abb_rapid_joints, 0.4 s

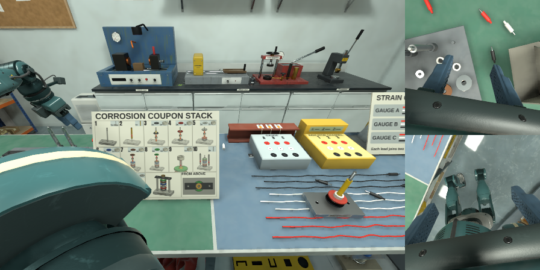R joints 132 30 -81 93 -48 114 -104, 335 -110 449, 0 0 -100, 0 -100 0, 110. L joints 72 119 -77 62 -69 77 -39, 138 790 189, 30 10 -95, 32 -95 0, 57. Torso joints 396. Base. Head 44 34. Camera 93 62 503, 60 57 -56, 69 -72 0
T_ROB_R: MoveAbsJ [132.4,29.9,-81.4,93.0,-48.2,114.3,-104.5], vmax, fine, tool0;
T_ROB_R: g_MoveTo 110.0;
T_ROB_L: MoveAbsJ [72.1,119.1,-77.4,62.1,-69.5,76.6,-38.5], vmax, fine, tool0;
T_ROB_L: g_MoveTo 56.7;
Set_torso [396.3];
Set_base [0.0,0.0,0.0];
Set_head [43.9,34.1];

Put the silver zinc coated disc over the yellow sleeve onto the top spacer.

T_ROB_R: MoveAbsJ [132.5,29.9,-81.3,93.0,-48.1,114.3,-104.4], vmax, fine, tool0;
T_ROB_L: MoveAbsJ [68.4,122.3,-81.8,66.5,-70.7,73.4,-22.0], vmax, fine, tool0;
Set_base [-0.2,0.2,0.0];
